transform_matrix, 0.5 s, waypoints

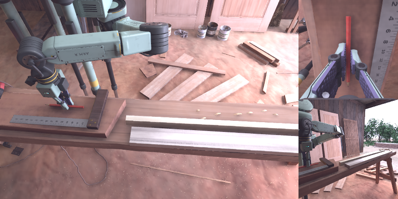R 101 -407 69, 1 2 -100, -2 -100 -2, 8. Camera 455 -812 646, -5 61 -79, 100 7 0
matrix: 1.000 -0.015 0.007 0.101 -0.015 -1.000 0.024 -0.407 0.007 -0.024 -1.000 0.069; gripper: 0.008

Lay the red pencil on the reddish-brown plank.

matrix: 1.000 -0.015 0.004 0.102 -0.015 -1.000 0.022 -0.407 0.004 -0.022 -1.000 0.061; gripper: 0.000
